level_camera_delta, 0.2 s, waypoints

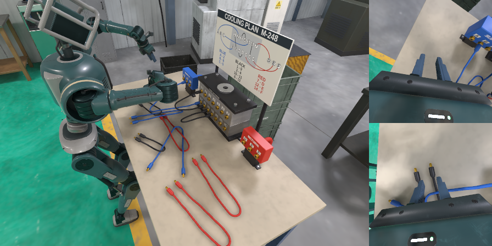R -217 732 1073, -35 86 37, 74 1 67, 31. L -207 594 1300, 31 91 29, 67 1 -74, 28. Base. Camera 808, 0 67 75, 100 -1 0

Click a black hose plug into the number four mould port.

R498509504500496500500 L477498528498495503500
